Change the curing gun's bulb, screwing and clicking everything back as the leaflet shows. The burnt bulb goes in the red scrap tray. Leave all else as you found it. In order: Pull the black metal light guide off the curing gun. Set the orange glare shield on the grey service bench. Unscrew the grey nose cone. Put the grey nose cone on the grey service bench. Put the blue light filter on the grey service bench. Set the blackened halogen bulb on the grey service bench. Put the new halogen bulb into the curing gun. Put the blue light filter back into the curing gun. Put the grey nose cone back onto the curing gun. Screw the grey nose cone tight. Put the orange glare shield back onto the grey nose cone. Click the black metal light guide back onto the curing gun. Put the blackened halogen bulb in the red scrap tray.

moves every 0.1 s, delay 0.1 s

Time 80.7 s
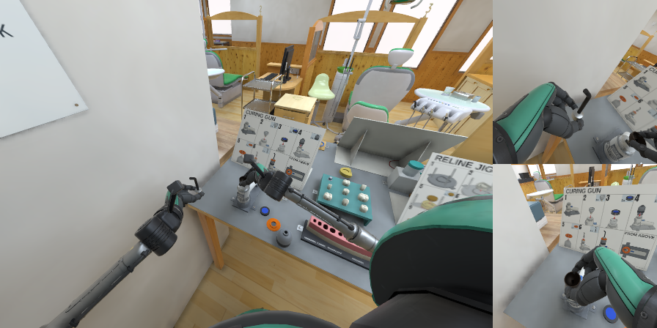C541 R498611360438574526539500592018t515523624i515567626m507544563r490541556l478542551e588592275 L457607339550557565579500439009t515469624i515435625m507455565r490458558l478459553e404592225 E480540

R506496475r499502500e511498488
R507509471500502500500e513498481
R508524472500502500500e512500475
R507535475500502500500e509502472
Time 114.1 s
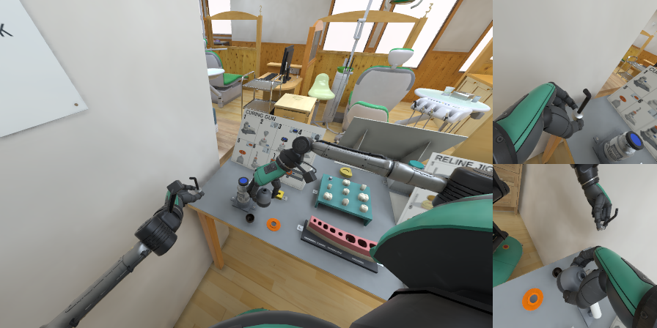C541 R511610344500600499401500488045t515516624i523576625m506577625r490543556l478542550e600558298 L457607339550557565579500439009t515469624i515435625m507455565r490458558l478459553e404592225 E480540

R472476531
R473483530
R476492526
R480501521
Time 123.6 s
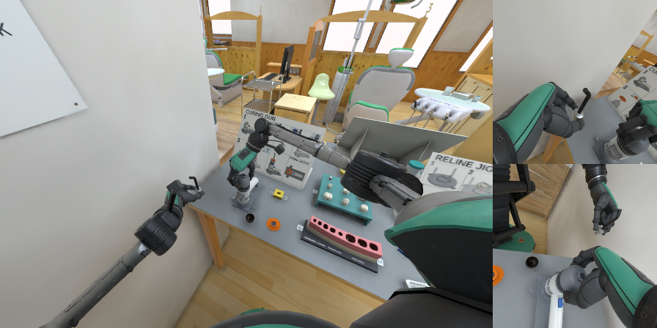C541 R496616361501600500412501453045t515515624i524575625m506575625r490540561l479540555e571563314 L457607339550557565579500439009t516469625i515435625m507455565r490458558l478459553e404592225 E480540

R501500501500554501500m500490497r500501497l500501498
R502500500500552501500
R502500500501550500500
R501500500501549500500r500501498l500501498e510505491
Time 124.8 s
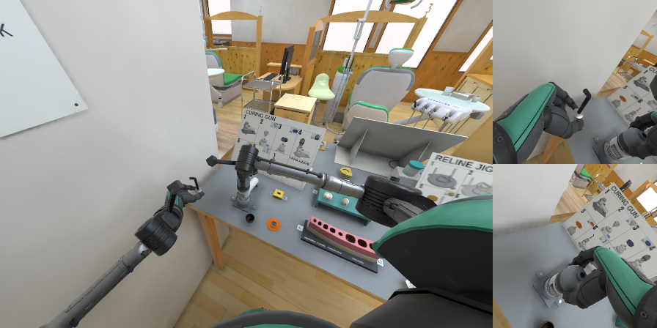C541 R496616361499600500525501597045t515515625i524575625m506574625r490542556l478542550e569575308 L457607339550557565579500439009t515469624i515435625m507455565r490458558l478459553e404592225 E480540

R500500499500519498500t500501500i500501500m500501500r500499500
Rt500499500i500501500r500499500
Rt500499500i500502500m500502500
R501500499500494500500t501498500i500502500m500502500
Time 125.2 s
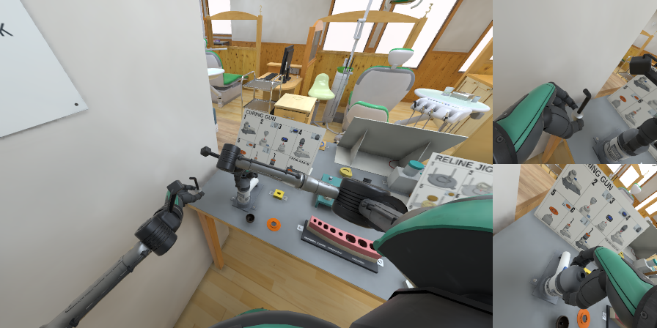C541 R496616361500600500549500587048t515513625i524576626m506576626r490542556l478542550e564576308 L457607339550557565579500439009t515469624i515435625m507455565r490458558l478459553e404592225 E480540

R500500500500488500500t500496500i500504500m500504500
R500500500500483500500t500495500i500507500m500507500r500499504l501498502
R500500500500482500500t500498500i500505500l501498505
R500499500500482500500r500499507l500498504
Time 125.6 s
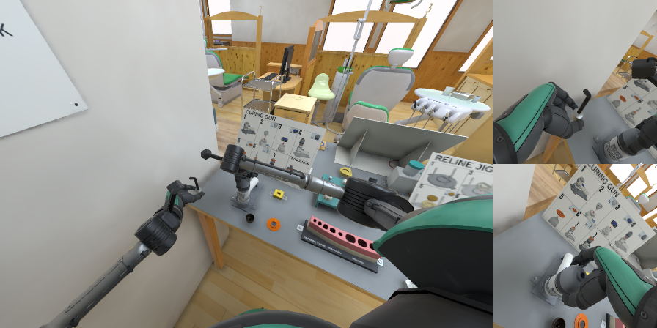C541 R497616361500600500536500593055t515510625i524580626m506580626r490542556l478542551e568576308 L457607339550557565579500439009t515469624i515435625m507455565r490458558l478459553e404592225 E480540

R500499500500482500500t500501500l500499506
R500499500500482500500i499500500r500499504e517491499
R500500500500482500500r500500502l501500504
R500499500500483500500r500500502
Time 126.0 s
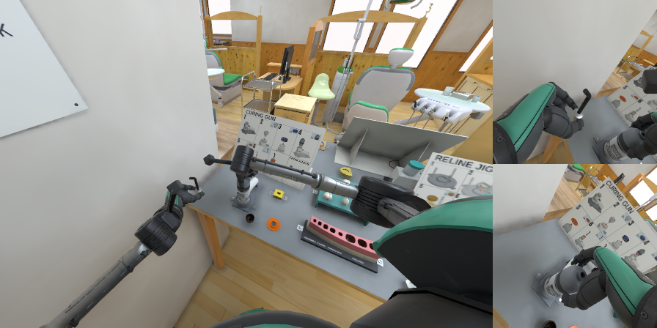C541 R496616361501600500511500599059t515510625i524583626m506583626r490540563l478539557e575573307 L457607339550557565579500439009t515469624i515435625m507455565r490458558l478459553e404592225 E480540

R500500499500483500500r500500502
R500499500500483501500
R500500500499482501500
R500500500499472500500
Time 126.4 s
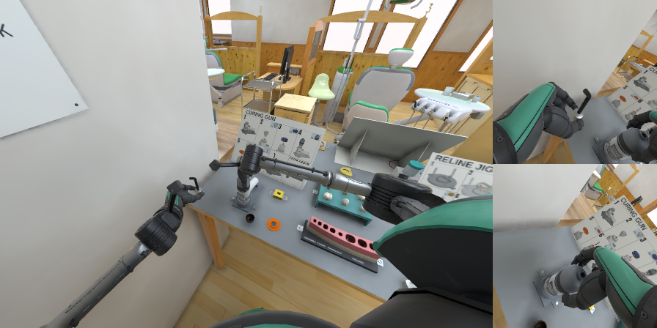C541 R496616361501600500483500599059t515510625i523583626m506584626r490540566l479539559e582570306 L457607339550557565579500439009t515469624i515435625m507455565r490458558l478459553e404592225 E480540

R500500500499458500500
R500499500500451500500
R500499500500450501500e514479502
R500499500499451501500
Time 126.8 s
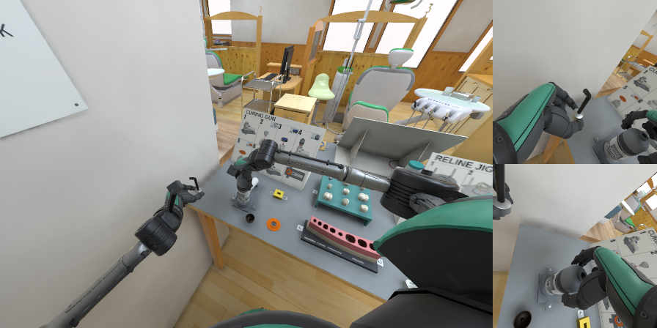C541 R496617361502600500432501573059t515510625i523583626m506584626r490540566l479539559e589563305 L457607339550557565579500439009t515469624i515435625m507455565r490458558l478459553e404592225 E480540

R500499502499453501500
R499500501499452501500
R499500500499450501500
R499499499499447500500
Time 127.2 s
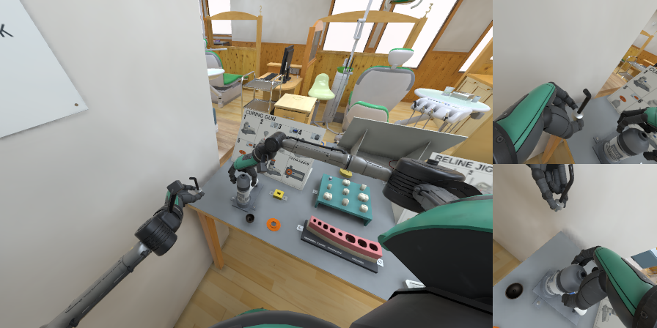C541 R496616361501600500401501513059t515510625i523583626m506584626r490540566l479539559e584562309 L457607339550557565579500439009t515469624i515435625m507455565r490458558l478459553e404592225 E480540

R499499499499446500500
R499499499499446500500
R499500499499446500500e446491519
R499500499499446499500t500504500i500496500m500496500
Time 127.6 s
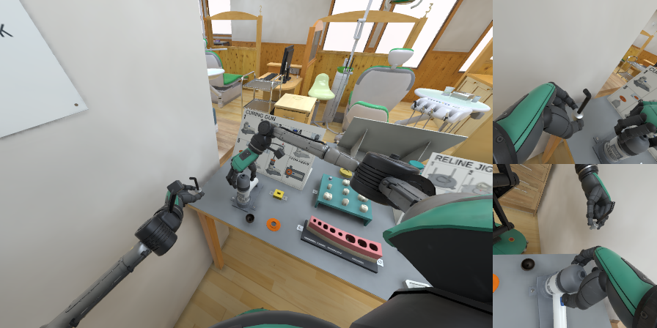C541 R496616361500600500419500442059t515510625i523583626m506584626r490540566l479539559e565561316 L457607339550557565579500439009t515469624i515435625m507455565r490458558l478459553e404592225 E480540

R500500499499446499500t500505500i500495500m500495500
R500499498499452499500m500495500
R500499499499471498500t500504500i500495500m500495500
R501499499500489498500t500499500i500495500m500495500
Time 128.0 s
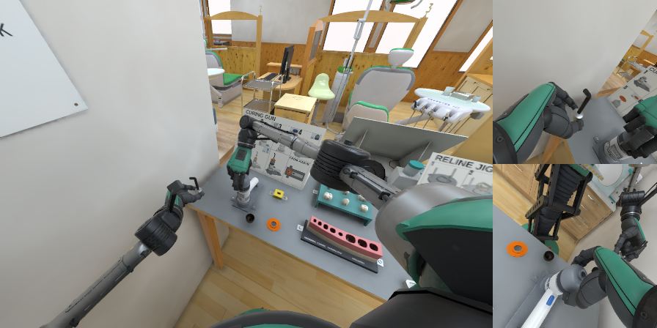C541 R496616360499600500475499403050t515514625i523579626m506579626r490540566l479539559e545556319 L457607339550557565579500439009t515469624i515435625m507455565r490458558l478459553e404592225 E480540

Ri500495500m500495500
Ri501500500m500494500
R501500500500507499500t500506499i500497499m500498499e507498501
R501500501500525499500t501513499i500494499m500495498r500500497l500500498
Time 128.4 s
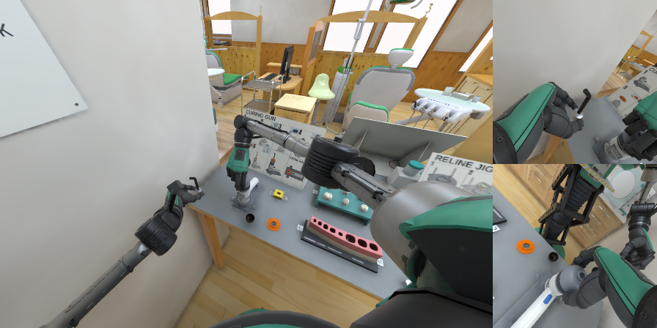C541 R496616360500600500478500402048t515512625i524576626m506575626r490540566l479539559e545556320 L457607339550557565579500439009t515469624i515435625m507455565r490458558l478459553e404592225 E480540

R502500502501543500500t502519497i499491498m500493497
R502499501501553500500m500491498r500500497l501500497
R502499500501555500500t502518497i499490498m500490497r500500497e562510486
R502499500500555501500r500500497l501501498
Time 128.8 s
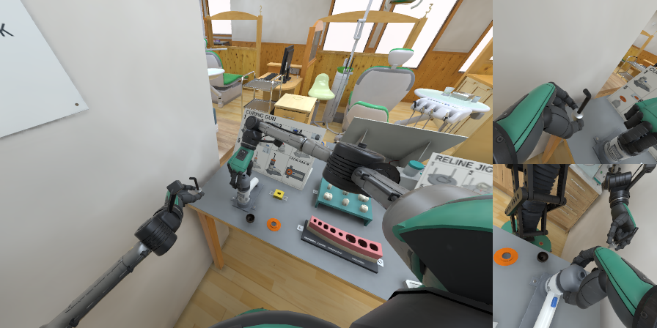C541 R496616361501600500427501431045t514516624i524576625m506575625r490540563l479540557e566560316 L457607339550557565579500439009t515469624i515435625m507455565r490458558l478459553e404592225 E480540

R502499500500555501500m500489497l500500498
R502499500501555500500r500500497l500500498
R502499500501554500500
R502499499501551501500r500501497l500501498
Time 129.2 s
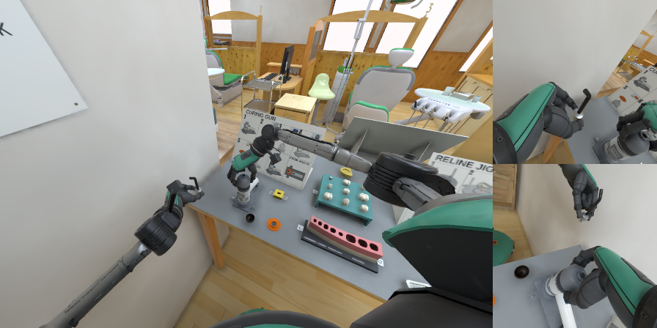C541 R496616361502600500400502501045t514516624i524576625m506575625r490540560l479540554e585560309 L457607339550557565579500439009t515469624i515435625m507455565r490458558l478459553e404592225 E480540

R502499499501549501500
R502499499501548501500
R502499499501547500500r500501499l500501498
R501499499501549500500
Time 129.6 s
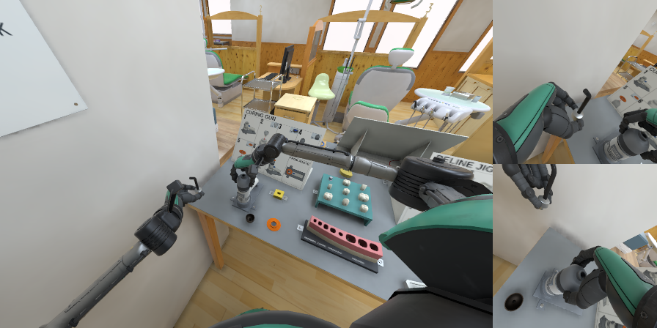C541 R496616361500600500423501564045t515516624i524576625m507575625r490541558l478541553e590560306 L457607339550557565579500439009t515469624i515435625m507455565r490458558l478459553e404592225 E480540

R501499499501552500500
R501499499501554500500r499501499
R501499499501555500500
R501499499501555499500e457518510 Lt502494499
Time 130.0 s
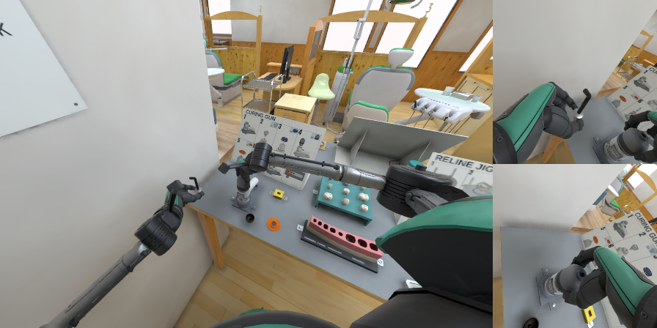C541 R497617361500600499476501597045t515516624i524576625m507575625r490542557l478542551e584566307 L457607339550557565579500439009t515469624i515435625m507455565r490458558l478459553e404592225 E480540

R501499500501555499500t501516498m499490498r500501499
R500499500501542499500t500508499i499495499m500495499
R500499500501521499500t500501500i500501500m500501500r500499500
Rt501500500i500502500m500502500r500499500
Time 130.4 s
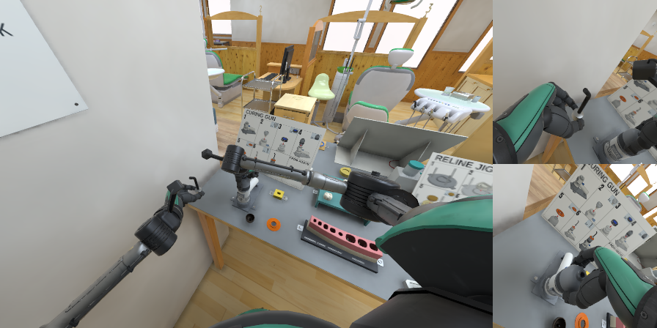C541 R497617361500600500548500588045t515514624i524575625m506574625r490543556l478542551e566573310 L458607339550557565579500439009t516470625i515435625m507455565r490458558l478459553e404592225 E480540

Rt501499500i500503500m500502500
R501499500500496500500t501499500i500503500m500502500
R500499500500489500500t500498500i500504500m500504500 Lt499494498
R500500500500484500500t500496500i500505500m500507500r500499504l500499501
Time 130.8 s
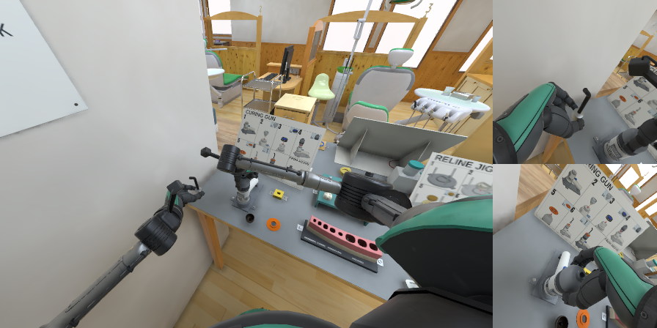C541 R497616361500600500545500589051t516512624i524579625m506577626r490542556l478542551e567573310 L457607339550557565579500439009t516470625i515435625m507455565r490458558l478459553e404592225 E480540

R500500500500482500500r500499503l501498505
R500500499500482500500t500499500r500499507l500499504
R500499499500482500500l500499503e517491499
R500499500500482500500l501498503
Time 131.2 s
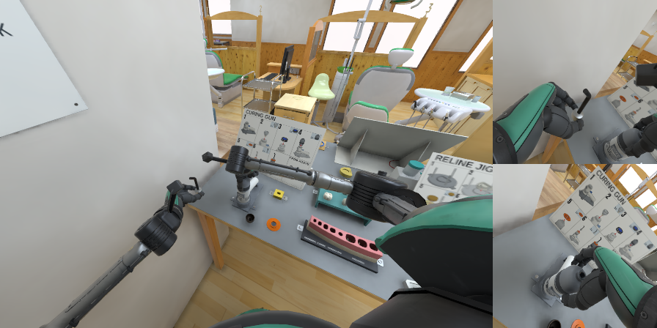C541 R497617361501600500525500597059t515509624i524583625m506583625r490540560l478540555e572572309 L457607339550557565579500439009t515469624i515435625m507455565r490458558l478459553e404592225 E480540

R500499501500483500500r500500502l501498503
R500500500500483500500r500500502
R500500499500482500500r500500502
R500500500499482500500l500501501
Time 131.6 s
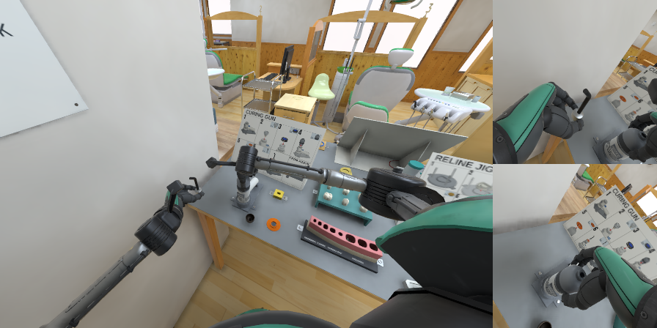C541 R497616361501600501497499600058t515510624i524583625m506583625r490540565l479538558e580568308 L457607339550557565579500439009t515469624i515435625m507455565r490458558l478459553e404592225 E480540

R500500500499482501500r500500501
R500499500500474501500l500501501
R500500499499460500500
R500499500499452500500
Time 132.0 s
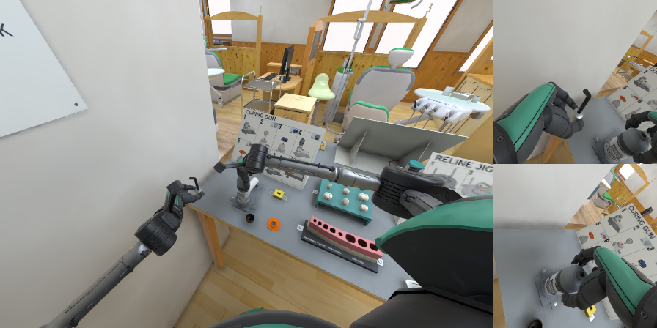C541 R497617361501600500464500593058t515510624i524583625m506583625r490540566l478539559e587564306 L457607339550557565579500439009t515469624i515435625m507455565r490458558l478459553e404592225 E480540

R500499501499451501500e514480500
R500499501500453501500
R500499501500454501500
R500500500499455501500
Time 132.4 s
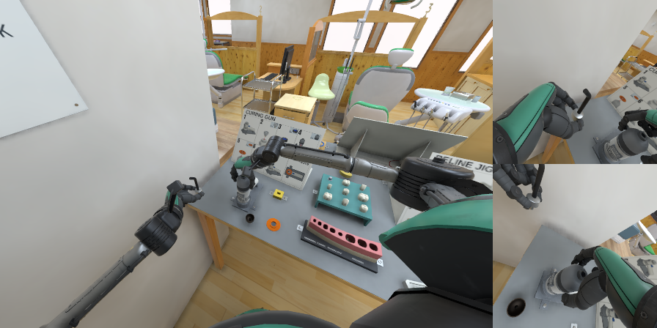C541 R496617361501600501413501549058t515510624i524583625m506583625r490540566l478539559e589559307 L457607339550557565579500439009t515469624i515435625m507455565r490458558l478459553e404592225 E480540

R499499500499452500500
R499499500499448500500
R498499500499446500500
R499500499499446500500
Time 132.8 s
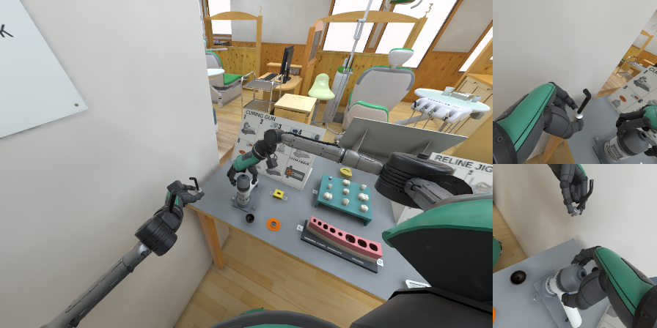C541 R496617361501600501402501482058t515510624i524583625m506584625r490540566l478539559e578561313 L457607339550557565579500439009t515469624i515435625m507455565r490458558l478459553e404592225 E480540

R499499499499446500500e447494520
R499499498498446499500t500502500i499497501m500498500
R499499499499446499500t500505500i499494501m500495500
R499500499499448499500m500495500
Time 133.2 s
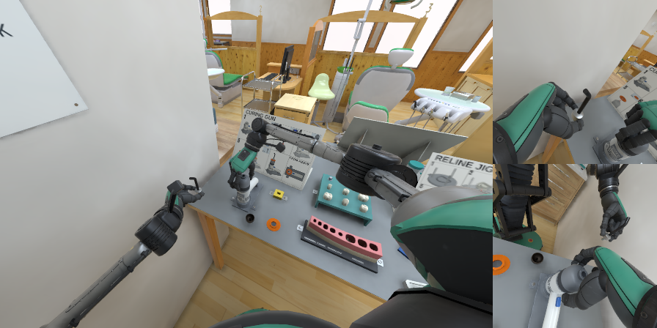C541 R496617361500600501441500419057t515511624i524582625m506583625r490540566l478539559e555558319 L457607339550557565579500439009t515469624i515435625m507455565r490458558l478459553e404592225 E480540

R500499499499465499500t499505500i500495500m500495500
R500498499500485498500t499504500i500500499m500495500
Rt499499500m500495500
Rt499500500i500498500m500499500
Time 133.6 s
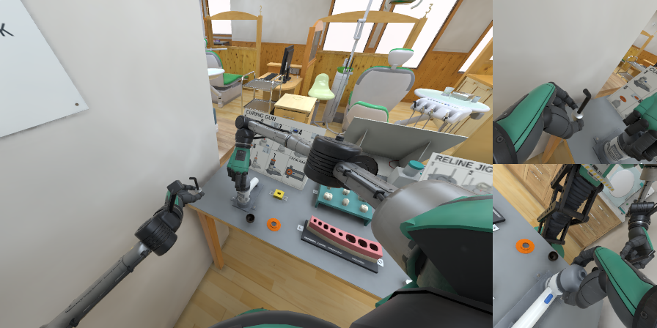C541 R496617360500600500478500402048t515514625i523578625m506577626r490540566l478539559e545555320 L458607339550557565579500439009t515469624i515435625m507455565r490458558l478459553e404592225 E480540

Rt500507499i500495500m500497499r500500499
Rt501515498i500492499m500494498r500500497l501500498
R500500500500509500500t501519497i499491498m500491497 Lt502494499
R500499500500529500500t501517497r500500497l501501497e533506499
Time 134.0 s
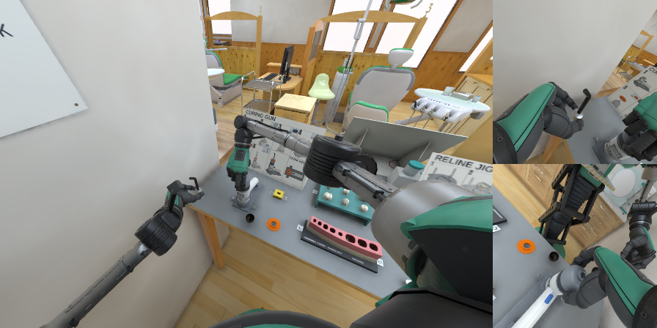C541 R496617360501600500478501402046t515515624i524576625m506577626r490540565l479539559e545555320 L457607339550557565579500439009t515469624i515435625m507455565r490458558l478459553e404592225 E480540

R500499500501546500500t501518497i499490499m500490498r500500497
R500499500501553501500l501500498
R500498500500554501500r500500497l500500498e558508485
R500499500500555501500l500500498
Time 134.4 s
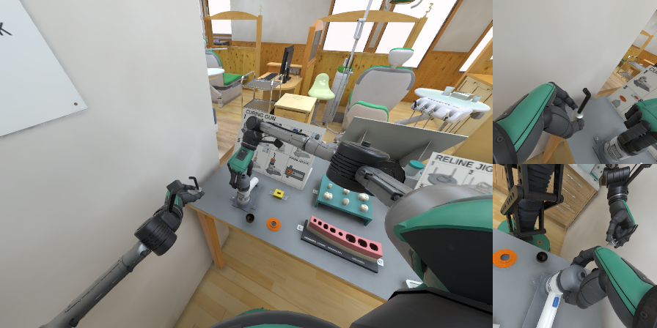C541 R496616361501600501425501434045t515516624i524576625m507576625r490540561l479540555e568560316 L457607339550557565579500439009t516470624i515435625m507455565r490458558l478459553e404592225 E480540

R500499501501555501500
R501499500501554501500t502518497r500501497l500501498
R501499500501552501500e536491485 Lt499494498
R501499500501549501500
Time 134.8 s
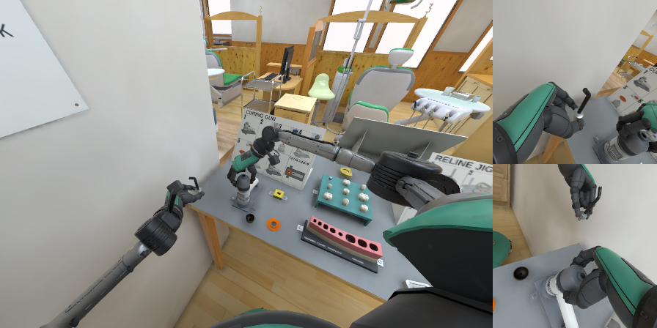C541 R496617361501600500400501505045t514516624i524575626m507576626r490540558l479540553e586559309 L457607339550557565579500439009t516470624i515435625m507455565r490458558l478459553e404592225 E480540

R501499500501546501500r500501498l500501498e516497491
R501499500501546500500
R501499500501547500500
R501499500501549500500t503518497r499502499
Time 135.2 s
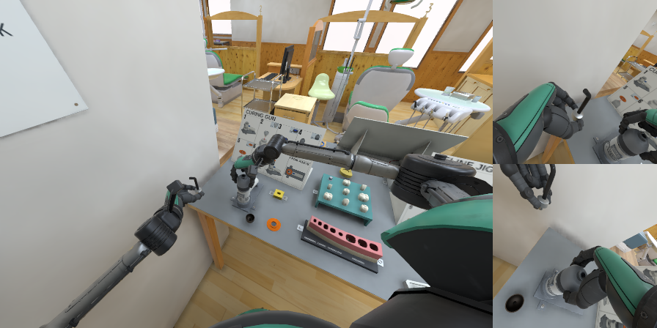C541 R496617361501600499424501565045t515516624i524576626m507576626r490541556l478542551e590559306 L457607339550557565579500439009t514469624i515435625m507455565r490458558l478459553e404592225 E480540

R501499500501552500500
R501499500501554499500
R501499500501554499500
R501499500501554499500
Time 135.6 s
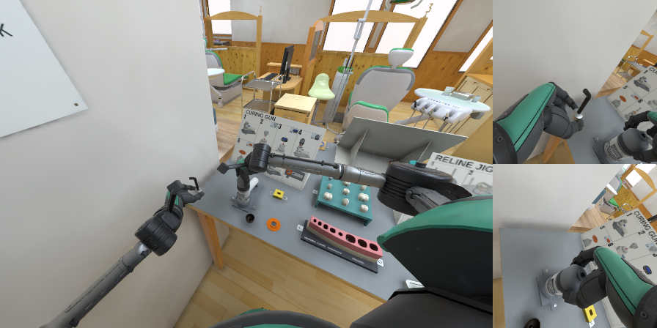C541 R496617361500600499487501599045t516516624i524576626m507576626r490543556l478542551e580567308 L457607339550557565579500439009t514470624i515435625m507455565r490458558l478459553e404592225 E480540

R501499499501554499500t501516497i498491498m499492497e452516509
R500499499501540499500t500507499i499496499m500496499
R500499500500519498500t499500500i500501500m500501500
Rt500499500
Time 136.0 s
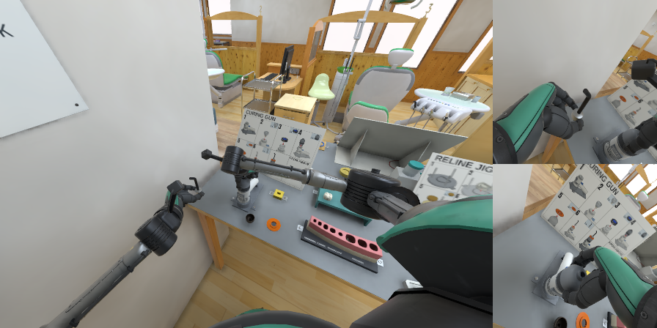C541 R497617361500600500548500588046t516515624i524576625m506576626r490543556l478542551e566572311 L457607339550557565579500439009t514469624i515435625m507455565r490458558l478459553e404592225 E480540

Rt501499500i500502500m500502500
R501499499500495500500t501499500i500503500m500503500
R500500500500488500500t500497500i500504500m500504500
R500500500500483500500t499495500i500506500m500506500r500498504l500499504
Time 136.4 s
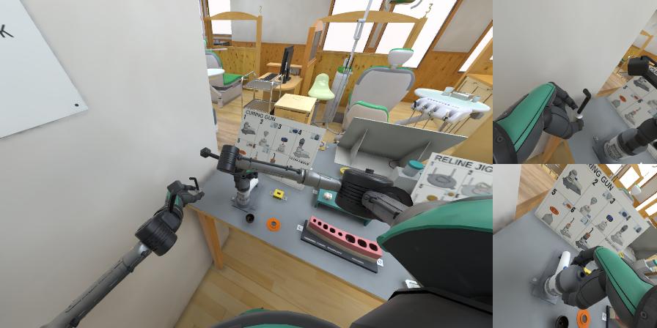C541 R497617361500600500545500589051t516513624i524578626m507579626r490543556l478542551e568571311 L457607339550557565579500439009t514470624i515435625m507455565r490458558l478459553e404592225 E480540

R500500500500482500500t499496500r500499504l500499503
R500499499500482500500t499499500r500498507l501498506
R500499499500482500500l500499503
R500500500499472500500r500500504l500500503
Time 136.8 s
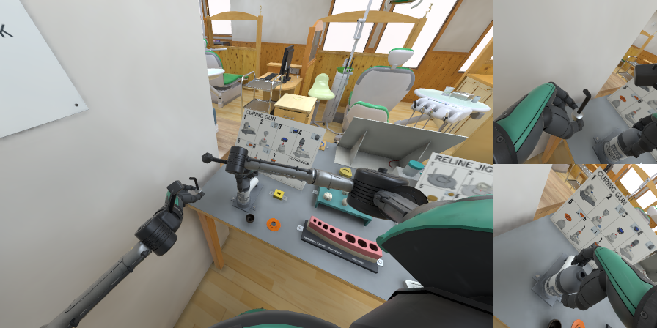C541 R496617361501600500521500598060t515509624i524583626m507584626r490541561l478540555e574569310 L457607339550557565579500439009t514470624i515435625m507455565r490458558l478459553e404592225 E480540

R500500501499459500500r500500502l500500502e534483494 Lt501494499
R500500500499450501500t500501500r500500502
R501499500499447501500r500500502
R500499500499448501500r500500502l501500501
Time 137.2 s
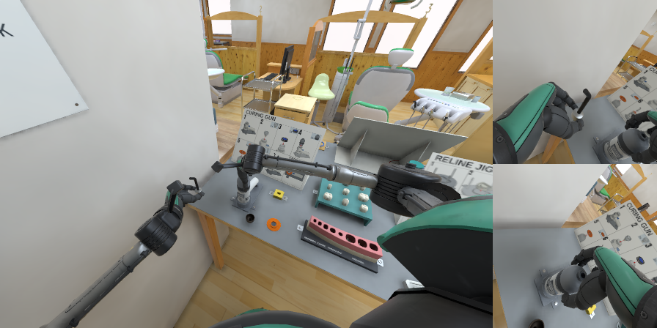C541 R496617361502600499472501596059t515510624i524584626m507584626r490541564l478540558e584564308 L457607339550557565579500439009t515470624i515435625m507455565r490458558l478459553e404592225 E480540

R500498500500450501500e513481500
R499499500500453501500r500499501
R500499501499455501500l500499501
R499499501499454501500
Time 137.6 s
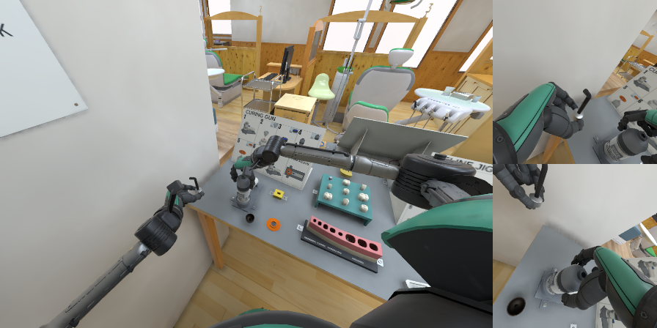C541 R496617361502600500412502548059t515510624i524584626m507584626r490540566l479540559e589557308 L457607339550557565579500439009t515470624i515435625m507455565r490458558l478459553e404592225 E480540

R499498501499451501500
R499499500499448501500
R499500499498447501500
R499500499498446500500
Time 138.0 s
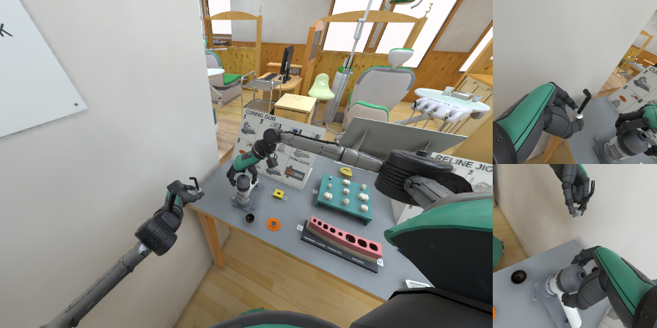C541 R496617361501600501402501480059t515510624i524584626m507584626r490540566l478539560e577560313 L457607339550557565579500439009t515470624i515435625m507455565r490458558l478459553e404592225 E480540

R499499499499446500500e445495519
R499500499499446500500t500503500i500497500m500497500
R499500499499446499500t500505500i500495500m500495500
R499499498499449499500m500495500
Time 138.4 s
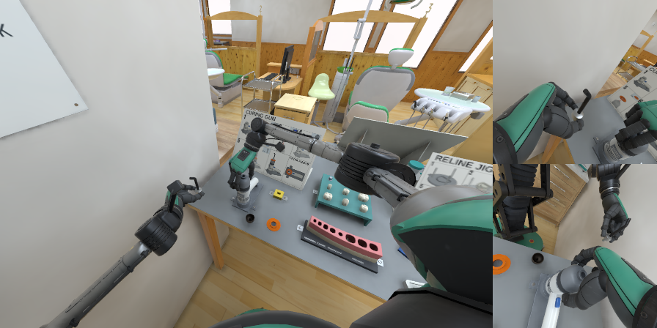C541 R496617361500600500436500424058t515510624i524583626m507583626r490540566l478539560e561558318 L457607339550557565579500439009t515470624i515435625m507455565r490458558l478459553e404592225 E480540

R500498499500467499500t500504500i500495500m500494500
Rt499499500i500495500m500494500
R501500499500498498500i500494500m500494500
Rt499501500i500499500m500499500
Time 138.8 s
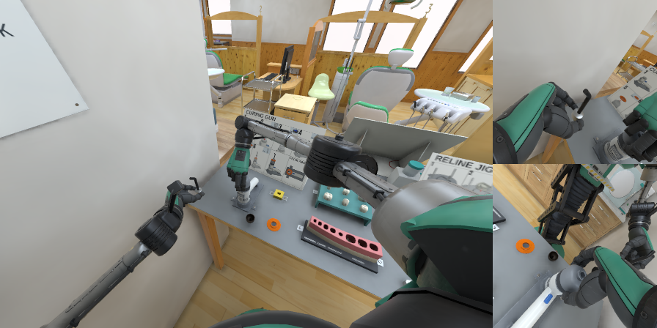C541 R496617360500600500478500402048t515513625i524577626m507576626r490540566l478539560e545555320 L457607339550557565579500439009t515470624i515435625m507455565r490458558l478459553e404592225 E480540

Rt500509499i499498499m500497498r500500499l501501499
R500500501500503500500t501518498i499495499m500494498r500500497l501501497
R500500501500521500500t503529494i498488498m499488496
R500499501501540500500t503536490i498483496m499483494r500500497e547507498
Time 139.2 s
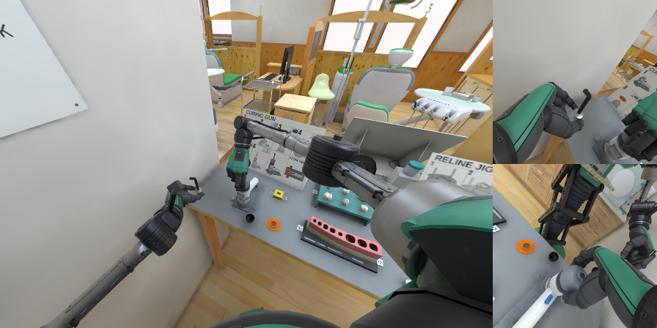C541 R496617360501600500475500403045t515515624i524576625m507575625r490540565l479540558e548556320 L457607339550557565579500439009t515470624i515435625m507455565r490458558l478459553e404592225 E480540

R501499501501551500500r500500497l501500498
R501499501501554501500t503536489i498480495m500481494l501500498
R501499501500555501500r500500497l500500498
R501499501501554501500r500500497l500500498e554500482
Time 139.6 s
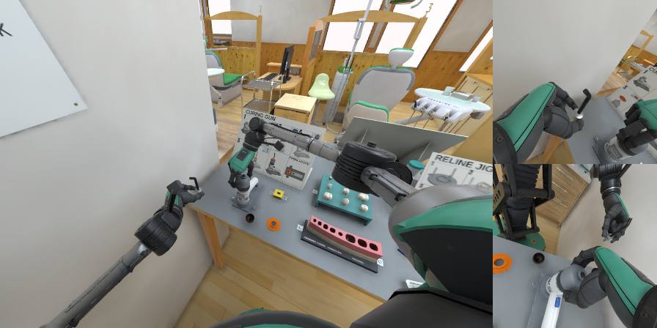C541 R496617361501600500417501444043t515517624i524576625m506575625r490540562l479540555e571560315 L457607339550557565579500439009t515470624i515435625m507455565r490458558l478459553e404592225 E480540

R501499501501554500500
R501499500501554500500r500501497l500501498
R501499500501551501500
R501499500501547501500
